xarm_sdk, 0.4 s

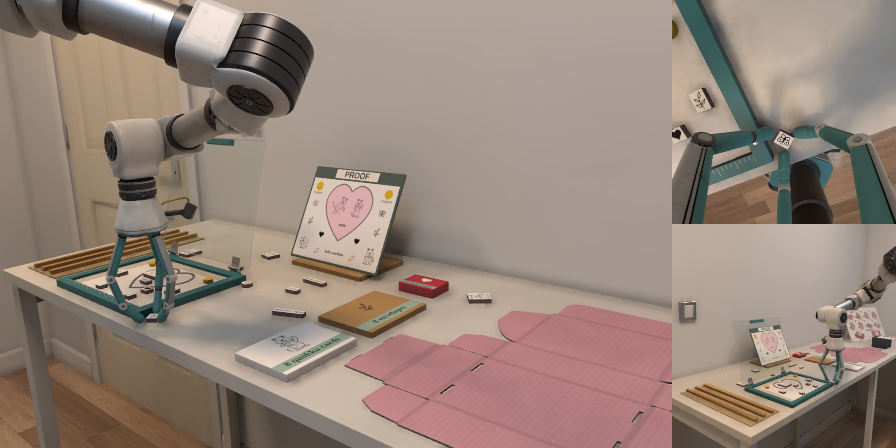R 213 -344 13, 0 0 -100, -98 19 0, 28, tips 0 -20 199, 18 10 200, -17 11 200. Base. Camera -802 -563 394, 97 -10 -23, -11 -99 -4
arm.set_servo_cartesian([213.0, -343.8, 13.1, 179.9, 0.1, -100.8])
arm.set_gripper_position(135)
arm.move_thumb(0.0, -20.1, 199.5)
arm.move_index(17.6, 10.0, 200.0)
arm.move_middle(-17.5, 10.5, 199.9)
base.move(0.0, 0.0, 0.0)

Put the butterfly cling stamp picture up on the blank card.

arm.set_servo_cartesian([212.4, -343.6, 12.4, 179.9, 0.1, -100.8])
arm.set_gripper_position(88)
arm.move_thumb(0.0, -15.1, 199.5)
arm.move_index(12.6, 7.0, 200.0)
arm.move_middle(-12.5, 7.5, 199.9)
base.move(-0.1, 0.1, 0.0)
